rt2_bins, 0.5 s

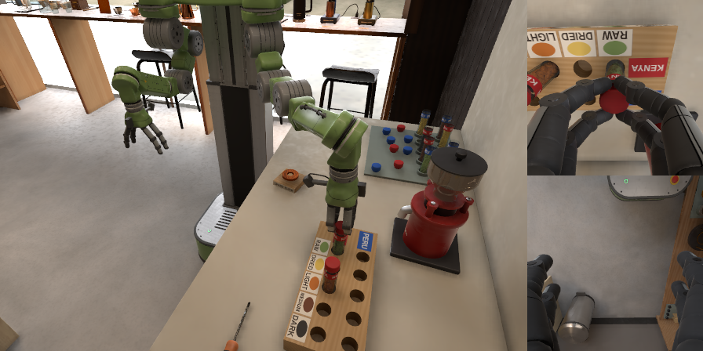R 338 -190 98, 0 0 -100, 0 100 0, 126, tips 18 -74 147, 18 74 147, -18 74 147, -18 -74 147. L 563 569 141, 1 10 -100, -100 5 0, 1, tips 20 6 146, 18 -11 146, -18 -9 146, -18 8 146. Base. Camera 1127 593 711, -74 -29 -61, -34 94 -3

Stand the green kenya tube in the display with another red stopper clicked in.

0 128 128 128 128 128 128 0 128 128 128 128 128 128 128 128 128 128 128 128 128 128 128 128 128 128 208 129 151 133 128 104 135 128 103 135 128 154 135 128 128 128
